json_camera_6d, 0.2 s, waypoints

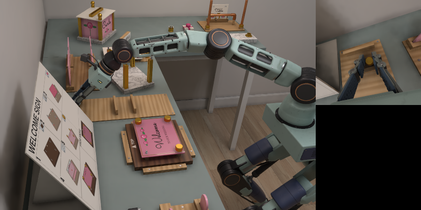R -320 -13 1268, -69 65 32, -17 -58 80, 23. Base. Camera 761, 6 -82 -57
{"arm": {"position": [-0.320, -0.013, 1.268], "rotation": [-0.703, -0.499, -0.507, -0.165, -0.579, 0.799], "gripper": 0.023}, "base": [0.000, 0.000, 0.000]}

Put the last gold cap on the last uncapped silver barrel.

{"arm": {"position": [-0.316, -0.030, 1.256], "rotation": [-0.704, -0.498, -0.507, -0.166, -0.579, 0.799], "gripper": 0.012}, "base": [0.000, 0.000, 0.000]}
